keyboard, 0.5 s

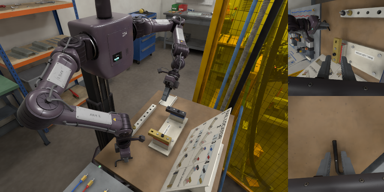R -96 753 457, 0 100 0, 20 0 -98, 22. L 112 549 690, -37 70 -60, 37 71 60, 22. Base. Camera 772, 0 61 79, 100 0 0

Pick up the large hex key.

R> f4 x22
